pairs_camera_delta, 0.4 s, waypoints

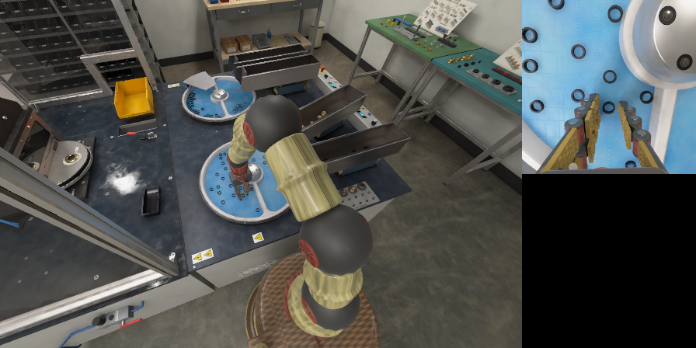R -89 97 1013, 0 58 81, 90 -35 25, 27. Base. Camera 902, 0 -58 -81

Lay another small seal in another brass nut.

position x=+0 y=+0 z=+1 grip=-14 | base forward=+0 left=+0 turn_left=+0.0
